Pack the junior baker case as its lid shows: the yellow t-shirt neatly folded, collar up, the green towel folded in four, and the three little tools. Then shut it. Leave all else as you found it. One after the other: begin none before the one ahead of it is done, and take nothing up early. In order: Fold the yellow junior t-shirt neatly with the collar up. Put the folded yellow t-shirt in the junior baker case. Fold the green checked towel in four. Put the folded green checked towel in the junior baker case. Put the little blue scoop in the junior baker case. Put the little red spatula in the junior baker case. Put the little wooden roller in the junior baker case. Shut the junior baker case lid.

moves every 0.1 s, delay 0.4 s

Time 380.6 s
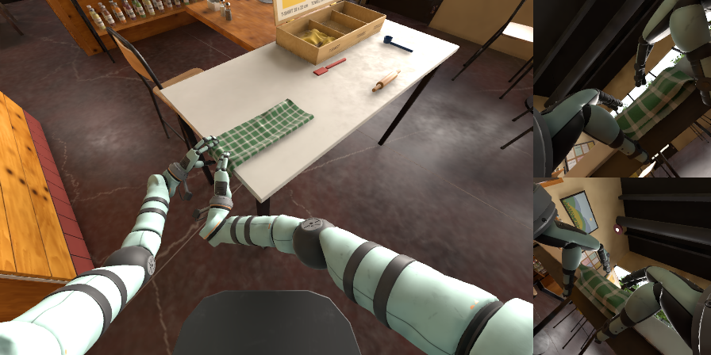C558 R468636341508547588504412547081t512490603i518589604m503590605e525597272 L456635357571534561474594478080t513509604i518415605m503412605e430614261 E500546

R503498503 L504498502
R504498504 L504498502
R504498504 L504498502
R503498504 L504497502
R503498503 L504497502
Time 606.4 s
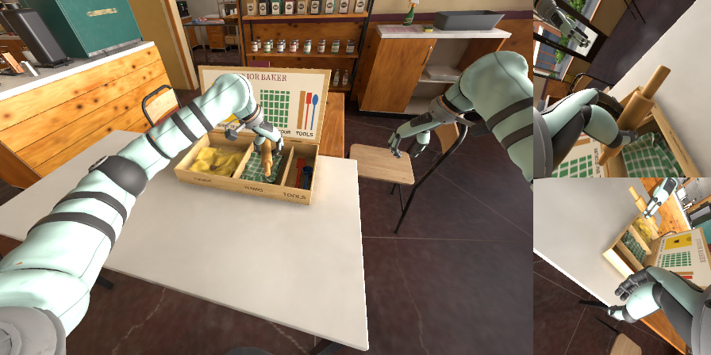C545 R587586355527596504412523541020t512523605i518555605m504556605e597557276 L497591368482596521402482495025t513481604i518444605m504442605e426566315 E517536

L513496507501506501500
L513496507502505501500
L512496506502504501500
L511496505501504501500
L510496505501504501500
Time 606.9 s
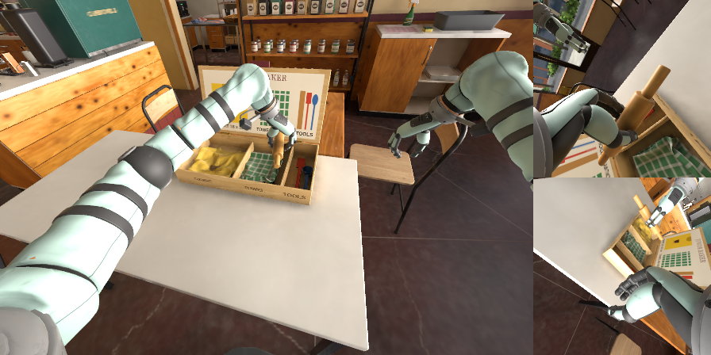C545 R587586355527596504412523541020t512523605i518555605m504556605e597557276 L506590374482595525402480508025t513481604i518444605m504442605e440563318 E517536

L510497505501504501500
L509497504501504501500
L505497502
L501498499
L499498498501500500500
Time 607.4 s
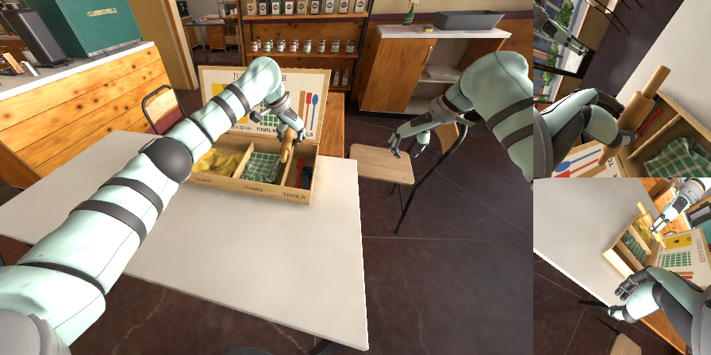C545 R587586355527596504412523541020t512523605i518555605m504556605e597557276 L512589378483594528404478516025t513481604i518444605m504442605e451559319 E517536

hold
hold
hold
L499498497
hold
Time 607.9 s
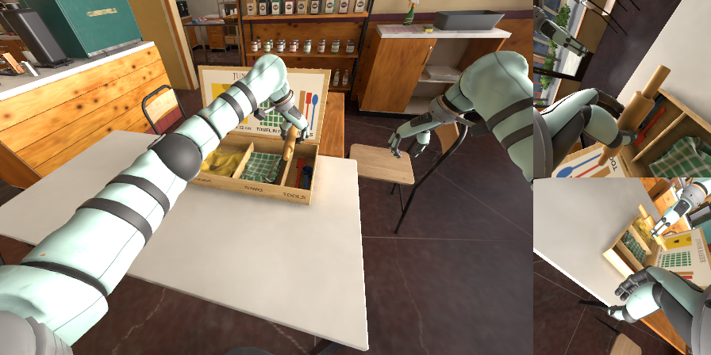C545 R587586355526596504412523541020t512523605i518555605m504556605e597557276 L514589380482594529405476518025t513481604i518444605m504442605e456557319 E517536

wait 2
R499501498 L499501498
R500507498e498510503 L499508498e505512501
R500515499e501521505 L500516499499500500500e504524504
R500523500e505530506 L500523500e501531507
R500527501e506533505 L500526501e499534508
